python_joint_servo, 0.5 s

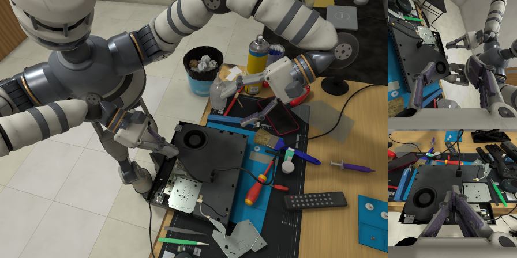R joints 142 13 75 133 47 58 98, 358 113 886, 55 57 -61, 72 -70 0, 0. L joints 164 23 -24 67 37 -115 100, 394 292 998, -25 -83 -50, -64 -25 73, 75. Torso joints 371. Camera 687 77 1440, -54 18 -82, 45 89 -10
right.servo_j([2.480, 0.218, 1.313, 2.321, 0.818, 1.017, 1.706])
right.gripper.move(0.000)
left.servo_j([2.869, 0.400, -0.412, 1.170, 0.652, -2.009, 1.748])
left.gripper.move(0.075)
torso.move(0.371)

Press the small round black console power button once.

right.servo_j([2.440, 0.167, 1.292, 2.406, 0.789, 1.110, 1.796])
left.servo_j([2.871, 0.399, -0.413, 1.172, 0.652, -2.008, 1.748])
